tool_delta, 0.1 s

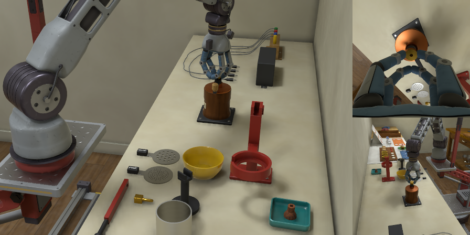R 133 632 1504, -1 100 0, 78 0 -63, 18, tips 19 -17 146, 18 18 146, -18 5 142, -18 -5 142. Camera 1619, 0 47 88, 100 0 0

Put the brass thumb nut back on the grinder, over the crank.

R503491501500500561485t500525488i500463480m500478487r500522487
